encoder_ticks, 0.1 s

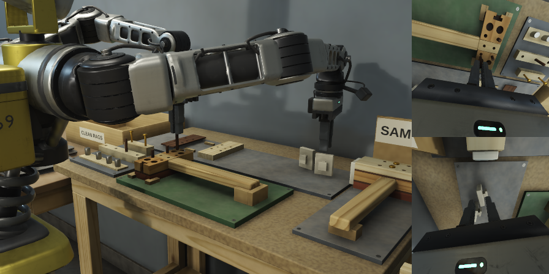R joints 98 30 -108 45 104 -86 -89, 599 -311 949, 0 0 -100, -98 -21 0, 25. L joints 111 12 -102 100 -71 79 -96, 377 -15 984, 0 0 -100, 0 100 0, 6. Torso joints 386. Base. Camera -303 -725 1220, 72 65 -26, 67 -75 -1
3169,2395,823,2564,3236,1072,1033,25,3306,2186,884,3186,1237,2950,956,6,386,0,0,2048

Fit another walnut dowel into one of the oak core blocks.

3169,2395,823,2564,3236,1072,1033,25,3304,2187,882,3191,1233,2947,960,0,386,0,0,2048
